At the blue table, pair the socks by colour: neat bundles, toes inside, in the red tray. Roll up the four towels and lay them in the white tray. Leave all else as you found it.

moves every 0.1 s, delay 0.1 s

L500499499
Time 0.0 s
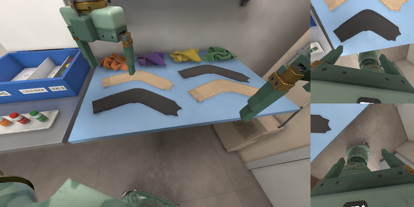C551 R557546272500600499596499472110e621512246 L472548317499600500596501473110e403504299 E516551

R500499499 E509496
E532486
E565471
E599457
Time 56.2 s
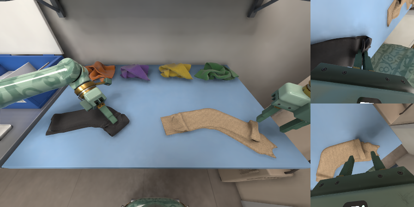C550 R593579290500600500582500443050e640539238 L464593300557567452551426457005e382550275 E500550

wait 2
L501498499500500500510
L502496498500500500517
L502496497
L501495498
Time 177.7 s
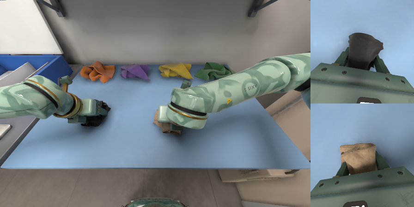C550 R519595305500591542600502495063e589535299 L441595311500591542599496510063e374544263 E500550

L500500500500500500497
R500500499500500500497
R500500499 L500500500500500500497
R500500499500500500497
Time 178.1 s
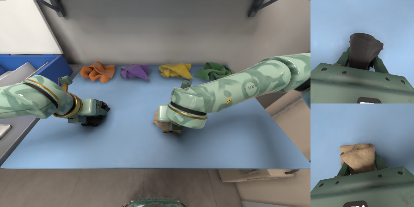C550 R519595305500591541600502495057e589535299 L441595312500591542599496510058e374544263 E500550

L500499499500500500497
R500499500500500500497
L500500499500500500497
R500500500501500500497
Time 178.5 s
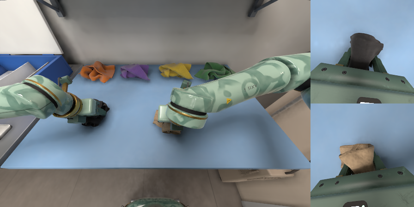C550 R519595305500591541600502495052e589535299 L441595311500591542599496510053e374544263 E500550

L500500500500500500497
R500500499500500500497
L501499500500500500497
R500499500500500500497
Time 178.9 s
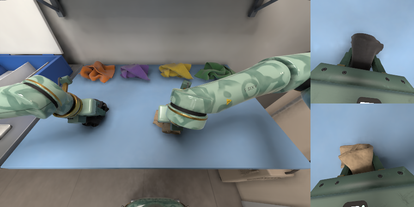C550 R519595305500591542600502495046e588535299 L441595312500591542599496510050e374544263 E500550

L500500499500500500497
R500500499500500500497
R500500499 L500500499500500500497
R500500499500500500497
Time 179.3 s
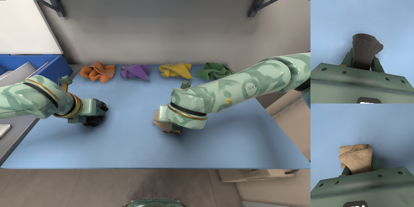C550 R519595305500591542600502495041e588535299 L441595311500591542599496510043e374544263 E500550

L500500500500500500497
R500500500500500500497
L500500500500500500497
R500500500500500500497
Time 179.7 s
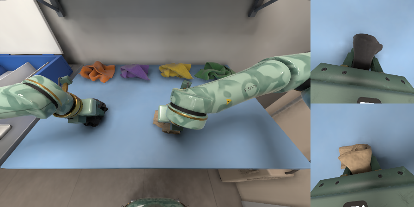C550 R519595305500591542600502495036e588535299 L441595312500591542599496510039e374544263 E500550

L500500500500500500497
R500499499500500500497
L500500499500500500497
R500500500500500500497
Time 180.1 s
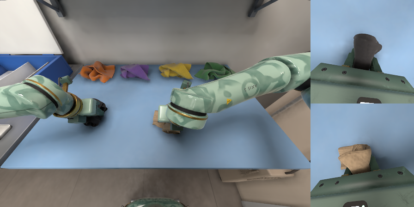C550 R519595305500591542600502495032e588535299 L441595312500591542599496510035e374544263 E500550

R500498500 L500498500
R500490500500500500497 L500489500
R500482500 L501481500500500500497
R500477500500500500497 L501477499
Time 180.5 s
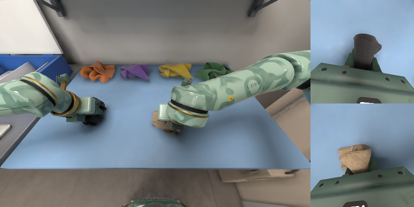C550 R519592305500591542600502494028e589534299 L441592311500591542599496510033e374543263 E500550

R499475501 L501475500500500500497
R496471505500500500497 L503471502
R494467509 L506466504
R493464511e496482497 L507464504
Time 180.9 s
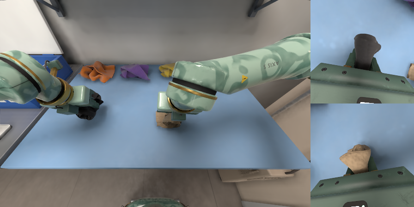C550 R518581307500591542600502495025e589527298 L442581312500591542599496510032e374538264 E500550

R493464510 L507464504
R493464510 L507464504
R493468510 L507468504
R496480506 L505481502
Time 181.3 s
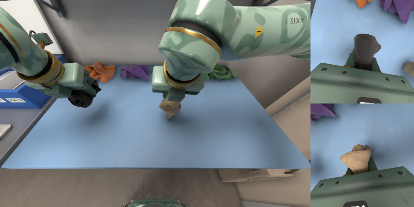C550 R515566312500591542600502494025e587519297 L445566315500591542599496510032e378530268 E500550

L502493501
L500499500
hold
hold
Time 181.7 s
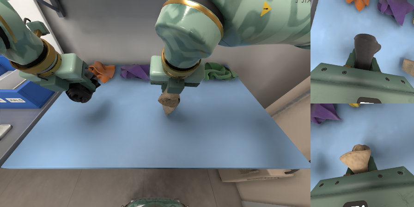C550 R515563313500591542600502494025e586516296 L446563315500591542599496510032e379527269 E500550

hold
R500498499 L500498499
R500495499e500493497 L500495499e500494498
R500490499e500484493 L500490499e500489496
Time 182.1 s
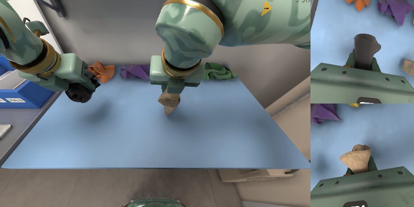C550 R515563313500591542600502494025e586516296 L446563315500591542599496510032e379527269 E500550

R500486498501500500500e501478491 L500486498501500500500e500486494
R500482498e501475489 L500482498e502481494
R500479499e501474488 L500479499e502478493
R500475499e501471487 L500475499e503476493
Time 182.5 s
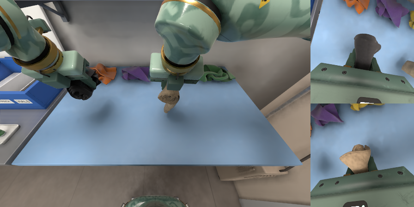C550 R515562316501590543600502494025e586514296 L446562318499590543599496510032e380527270 E500550

R500472498e500468486 L501472498e503474493
R500474498e500470488 L501473498e502475494
R500476500e500473489 L500475500e502476493
R500476500e500473489 L500476500e502476494
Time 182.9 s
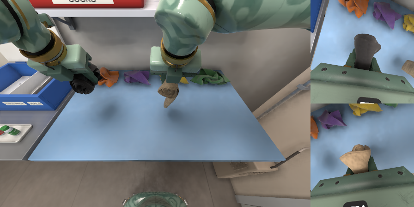C550 R515561320501591542600502494025e586510295 L446561323500590543599496510032e381525273 E500550

R500476499e500474490 L500477499501500500500e502477494
R500476499e500475490 L500477499e502477494
R500479500e500477491 L500479500e502478494
R500482500e500480493 L500482500e502481495
